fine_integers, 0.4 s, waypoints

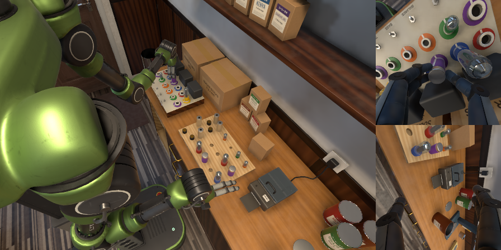R 362 -247 207, 68 -7 -73, 73 -8 68, 126, tips 0 -75 146, 12 74 147, -12 74 147. L 522 567 126, -4 -5 -100, 57 82 -6, 23, tips 0 20 144, 12 -19 146, -12 -20 146. Base. Camera 159 -416 996, 25 53 -81, 90 -44 -2
36202,-24724,20679,18625,16806,6577,12610,0,-7486,14559,1151,7369,14672,-1152,7369,14672,52215,56663,12586,-9378,-29750,904,2271,0,1995,14406,1152,-1934,14562,-1151,-2039,14609,0,0,0

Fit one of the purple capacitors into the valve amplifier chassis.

36162,-24767,20664,18632,16806,6589,12610,0,-7483,14560,1152,7360,14675,-1151,7360,14675,52213,56625,12743,-9380,-29760,849,2762,0,2207,14411,1151,-2218,14602,-1152,-2321,14659,-1,4,3
